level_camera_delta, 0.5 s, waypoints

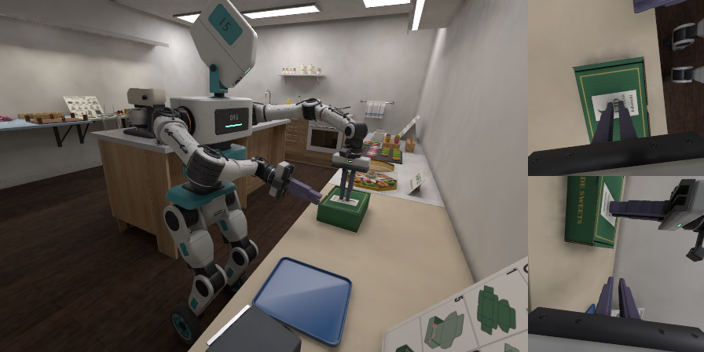R 194 345 740, 83 25 -50, 21 -97 -12, 12. L 333 387 856, 0 100 0, -86 0 52, 12. Base. Camera 1290, 1 34 94, 100 -4 0

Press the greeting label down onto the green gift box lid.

R500500500500500500500 L475507514500500500500 B499500500
